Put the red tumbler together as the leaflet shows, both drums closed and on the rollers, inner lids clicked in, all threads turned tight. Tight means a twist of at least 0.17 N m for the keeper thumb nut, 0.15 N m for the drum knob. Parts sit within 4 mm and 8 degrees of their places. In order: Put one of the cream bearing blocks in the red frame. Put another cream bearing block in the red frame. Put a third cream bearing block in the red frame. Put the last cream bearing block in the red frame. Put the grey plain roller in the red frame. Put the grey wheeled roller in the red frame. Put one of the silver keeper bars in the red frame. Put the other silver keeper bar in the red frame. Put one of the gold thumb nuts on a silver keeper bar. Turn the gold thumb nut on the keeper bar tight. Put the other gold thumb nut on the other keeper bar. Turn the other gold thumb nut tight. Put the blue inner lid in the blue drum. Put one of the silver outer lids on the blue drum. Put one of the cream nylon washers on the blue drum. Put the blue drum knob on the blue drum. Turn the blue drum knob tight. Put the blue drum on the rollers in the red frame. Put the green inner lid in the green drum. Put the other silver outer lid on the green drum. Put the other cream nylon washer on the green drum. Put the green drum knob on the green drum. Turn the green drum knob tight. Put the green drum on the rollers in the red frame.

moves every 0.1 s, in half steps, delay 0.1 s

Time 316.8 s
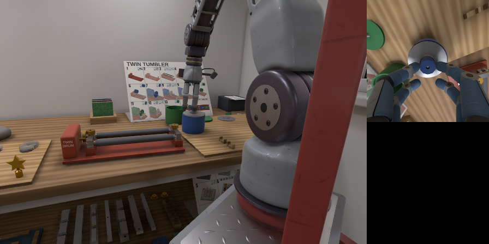C516 R510547457493600501496500400028t518478647i518522647m482522646r482478646e536426386

R502506507500546500500t500505498i500492497m500494498r500505498
R503506511500574500500t500514495i500480492m500483493r500516494
R507504513500596500500t500521491i500471486m500474487r500526488
R509502511500608500500t500520491i500471487
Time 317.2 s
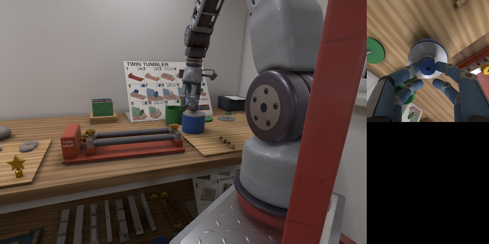C516 R510548459494600503463500407023t518481646i518520646m482514644r482485644e536426387

R511502511500612500500t500519492i500472488m500488495r500512495
R514502508500614500500t500516494i500476491m500493498r500508498
R514502505500616500500t500514495i500479493m500495499r500505499
R516502501501616499500t500512496i500482494m500498499r500502499
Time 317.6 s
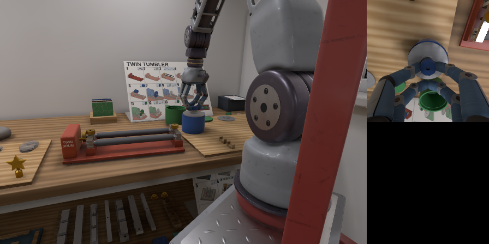C516 R512548461497600506407500464022t518482646i518520646m482505641r482494642e536426387

R516502498501614499500t501510497i500485496m500501500r500499500
R516502496500614500500t501508498i500489497m500504501r500496501
R514502491500614500500t500506498i500491498m500505502r500495502
R513504490500616500500t500505498i500492498m500506502r500494502
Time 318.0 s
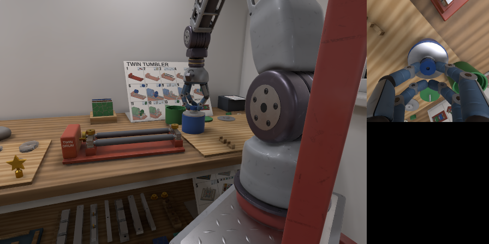C516 R516548461503600506412500547023t519481647i518520646m482507642r482492642e536426387

R510504487500616500500i500493498m500505502r500495502
R507502484499614499500m500503501r500497501
R503502483499614499500t500509497i500488497m500497499r500503499
R500502483501614499500t500513496i500482494m500490496r500510496
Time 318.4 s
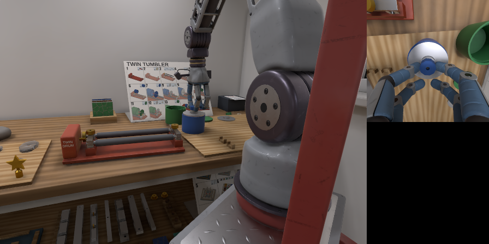C516 R518548458506600501478500598024t518481646i518520646m482513644r482486645e536426387

R496502484501616499500t500515495i500480493m500488495r500512495
R493502485499616499500t500514495i500481493m500492497r500508497
R490502487499614499500t500511496i500484495m500499500r500501500
R487502490500614500500t500509497i500488496m500503501r500497501
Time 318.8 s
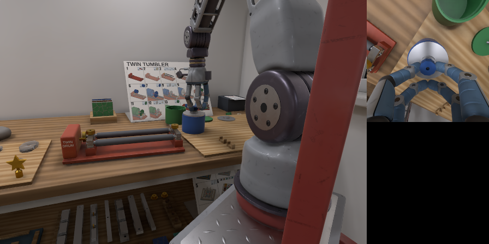C516 R517548455506600496560500580022t518481646i518519646m482506642r482493642e536426387

R486502492500614500500t500507498i500491498m500505502r500495502
R484502496500616500500t500505498i500493498m500506502r500494502
R484502499500616500500m500506502r500494502
R484502502500614500500t500505499i500494499
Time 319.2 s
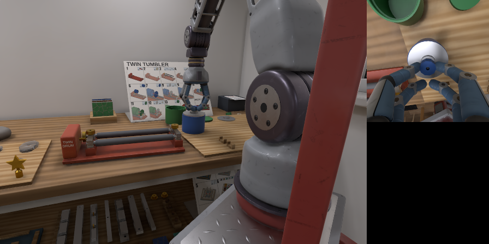C516 R514548453500600493600500507023t518481647i518520647m482510644r482489644e536426387

R486502506499614499500t500508498i500490498m500499500r500501500
R486500509499612499500t500512496i500485495m500492497r500508497
R489498509500594500500t500514495i500483494m500490496r500510496
R493496507500570500500t500511496i500485495m500495498r500505498
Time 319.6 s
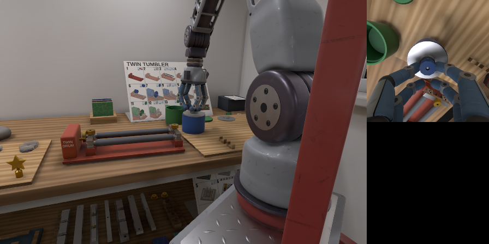C516 R511548454495600495571500430023t518481647i518520647m482511644r482488644e536426387

R497498506500538500500t500509497i500488496m500502501r500498501
R500498503t500507498i500491497m500505502r500495502
R500498500500502500500t500505498i500493497m500506502r500494502
R500498500i500494498m500506502r500494502
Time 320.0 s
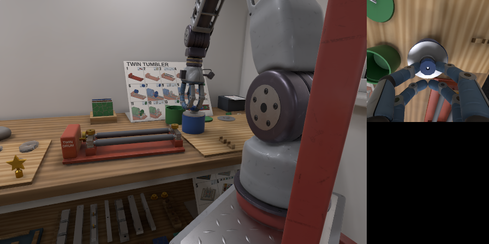C516 R510548455494600497545500411023t518481647i518520647m482509643r482491643e536426387

Rt501504499i500495499m500505502r500495502
Rt501505499i500492498m500501501r500499501
Rt500508497i500488496m500496498r500504498
R500498500t500508497m500496498r500504498
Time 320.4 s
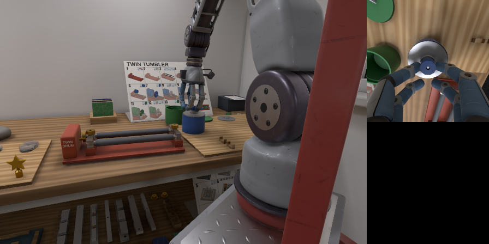C516 R510548455494600497544500410024t519481647i518521647m482514645r482485645e536426387

Rt500506498i500491497m500499500r500501500
R500496500i500492497m500502501r500498501
Rt500505498
R500498500i500493498m500503501r500497501
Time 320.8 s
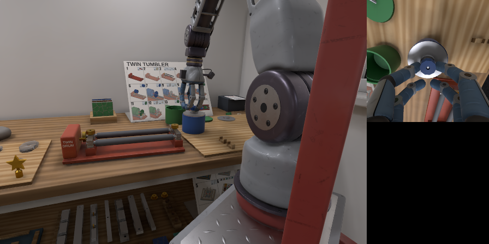C516 R510548455494600497545500410024t519481647i518520647m482512644r482487645e536426387

Rt500504499i500494498m500503501r500497501
Rt500505498i500493498m500501500r500499500
Rm500498499r500502499
Rt500502499i500497499m500499499r500501499
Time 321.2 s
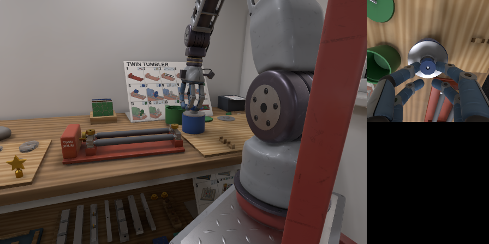C516 R510548455494600497545500410024t519480647i518521647m482515645r482485645e536426387

R500498500500498500500t500499500i500501500m500500501r500500501
R501498499500486500500m500502501r500498501
R503498497500472500500t500499500i500501500
R504500493500450500500t500499500i500501500m500502500r500498500
